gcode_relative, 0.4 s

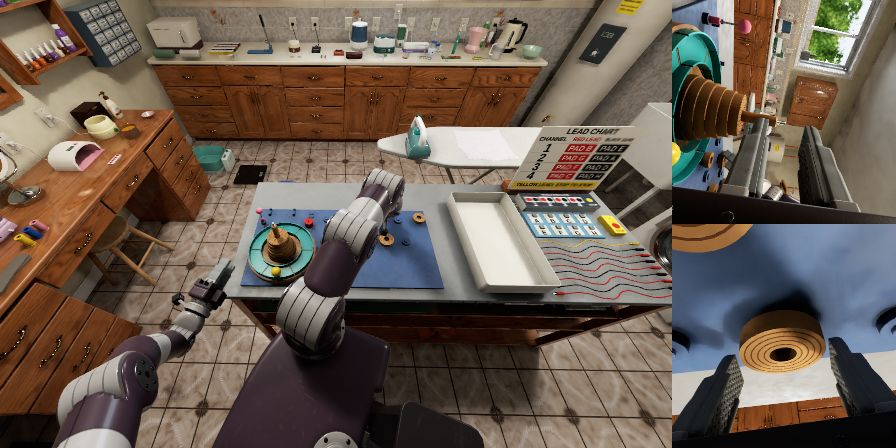R 37 -771 48, 24 -46 -85, 89 46 0, 74. L 407 -281 194, 6 -100 0, 0 0 100, 28. Base. Head -69 52. Camera -33 -74 854, 22 -57 -79, -93 -36 0

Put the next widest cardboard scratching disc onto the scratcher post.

T1 G91 G1 X-0.2 Y-0.4 Z-6.0
